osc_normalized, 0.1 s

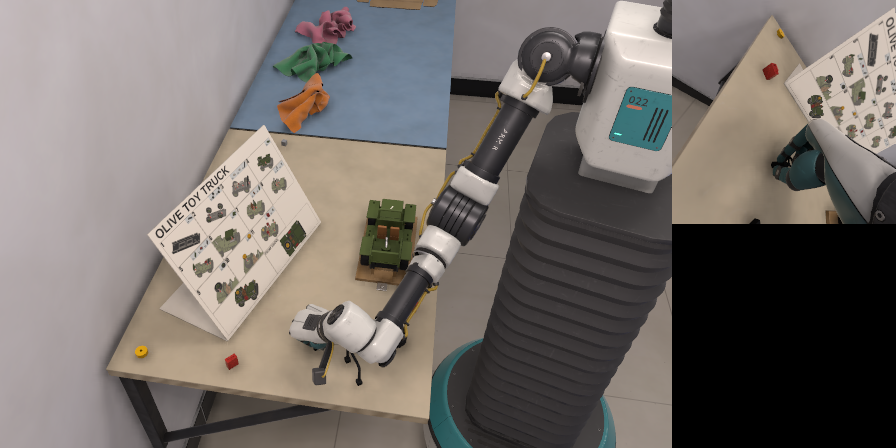R 415 -472 801, -33 1 -95, -2 -100 0, 0, tips 15 37 125, 16 56 126, 6 43 74, -10 40 66, -22 39 60. Base. Camera 1055 -108 1877, -64 -31 -70, -43 90 -1

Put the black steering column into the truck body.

[0.000, 0.000, 0.000, 0.000, 0.000, 0.000, 0.99, -0.001, 0.019, -0.010, 0.001, -0.021, -0.009, 0.000, 0.000, -0.010, 0.001, -0.003, -0.006, 0.003, 0.004, -0.006, 0.000, 0.000, 0.000]
